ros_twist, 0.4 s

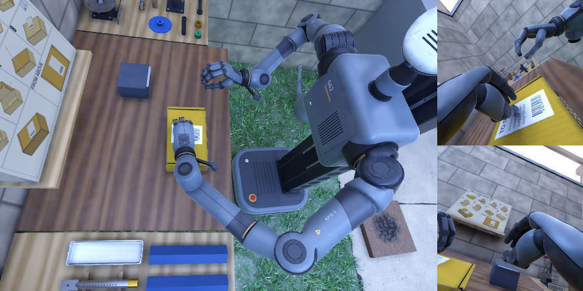R 472 -216 917, 89 18 -42, 45 -18 87, 14, tips 17 31 123, 25 62 125, 6 62 124, -14 62 121. L 559 -57 859, 4 -57 -82, -4 82 -57, 10, tips 17 -31 124, 24 -57 124, 6 -57 124, -13 -57 121. Base. Camera 601 321 1636, -19 -36 -91, -98 10 16

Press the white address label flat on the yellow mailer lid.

right_twist: {linear: {x: -0.001, y: -0.009, z: 0.003}, angular: {x: 0.00, y: 0.01, z: 0.02}}
right_gripper: {position: 0.014}
right_thumb: {thumb_x: 0.000, thumb_y: 0.000, thumb_z: 0.000}
right_index: {index_x: 0.000, index_y: 0.000, index_z: 0.000}
right_middle: {middle_x: 0.000, middle_y: 0.000, middle_z: 0.000}
right_ring: {ring_x: 0.000, ring_y: 0.000, ring_z: 0.000}
left_twist: {linear: {x: -0.063, y: 0.003, z: -0.025}, angular: {x: 0.01, y: 0.00, z: 0.00}}
left_gripper: {position: 0.005}
left_thumb: {thumb_x: -0.002, thumb_y: -0.014, thumb_z: -0.003}
left_index: {index_x: 0.000, index_y: 0.000, index_z: 0.000}
left_middle: {middle_x: 0.000, middle_y: 0.000, middle_z: 0.000}
left_ring: {ring_x: 0.000, ring_y: 0.000, ring_z: 0.000}
cmd_vel: {linear: {x: 0.000, y: 0.000}, angular: {z: -0.002}}
